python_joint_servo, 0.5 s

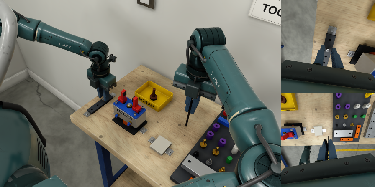R joints 106 39 -93 89 -77 98 -142, 496 -196 223, -2 0 -100, 20 -98 0, 4. L joints 96 34 -114 91 -85 70 -126, 493 172 34, -1 1 -100, 0 -100 -1, 20. Torso joints 398. Base. Camera 57 -368 707, 56 45 -69, 64 -77 2
right.servo_j([1.847, 0.687, -1.631, 1.548, -1.347, 1.705, -2.475])
right.gripper.move(0.004)
left.servo_j([1.680, 0.599, -1.985, 1.588, -1.478, 1.229, -2.192])
left.gripper.move(0.020)
torso.move(0.398)
base.move(0.000, 0.000, 0.000)

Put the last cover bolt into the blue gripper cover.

right.gripper.move(0.000)
left.servo_j([1.664, 0.591, -1.991, 1.580, -1.493, 1.214, -2.187])
left.gripper.move(0.000)
